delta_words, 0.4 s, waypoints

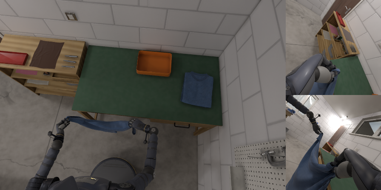R -101 1449 293, -58 77 26, -70 -64 31, 0, tips 10 47 122, 21 46 124, 3 52 128, -13 47 122, -27 49 110. L -604 1376 322, 51 24 82, 82 -43 -38, 0, tips 17 -45 123, 22 -56 127, 4 -46 125, -13 -47 121, -27 -49 110. Base. Camera 2361, 0 93 36, 100 0 0

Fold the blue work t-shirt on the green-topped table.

R right 0 tipaway 0 open 1t511536476i496478487m503482490r500500500l500500500 L right 1 down 7 tipnear 6 ccw 5 tipright 11t505462474i495533484m502512492r500500500 B500500500
